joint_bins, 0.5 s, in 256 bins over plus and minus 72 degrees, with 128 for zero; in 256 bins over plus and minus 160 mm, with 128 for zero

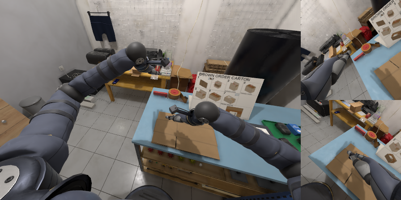R joints 62 31 -66 121 57 -90 70, 421 -20 935, -32 14 -94, 92 26 -28, 33, tips 66 97 78, 26 139 102, 4 151 105, -17 141 101, -38 119 90. L joints 78 39 -57 107 55 -98 55, 572 165 1084, 0 0 -100, -100 0 0, 28, tips 56 -104 75, 26 -140 101, 4 -153 102, -18 -145 97, -40 -122 85. Torso joints 681. Base. Head 17 43. Camera 129 25 1398, 70 22 -68, 30 -96 0

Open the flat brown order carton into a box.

123 135 133 129 130 131 134 75 125 130 127 128 128 128 128 129 127 128 129 127 128 128 127 120 136 129 136 128 138 122 74 127 127 127 128 128 128 128 128 128 128 128 128 128 128 128 128 128 128 128 128 128
